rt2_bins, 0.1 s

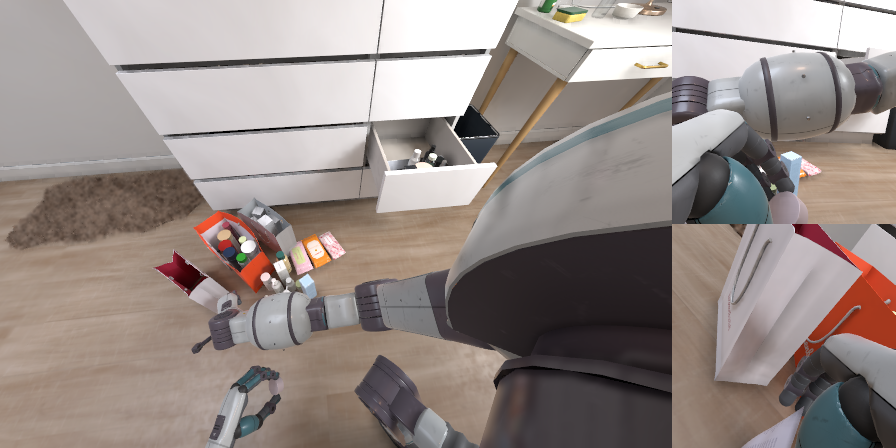R 721 13 105, 0 0 -100, 91 -41 0, 71, tips 21 12 153, 30 104 154, 6 104 155. L 412 61 267, -22 -67 -71, -76 57 -31, 31, tips 21 -31 153, 30 -84 154, 5 -82 154. Camera 284 -57 1024, 36 -45 -82, -78 -62 0

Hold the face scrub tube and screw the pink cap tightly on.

0 128 128 119 128 128 128 101 128 128 128 128 128 128 128 128 128 130 134 133 117 133 131 220 128 128 128 128 128 128 128 128 128
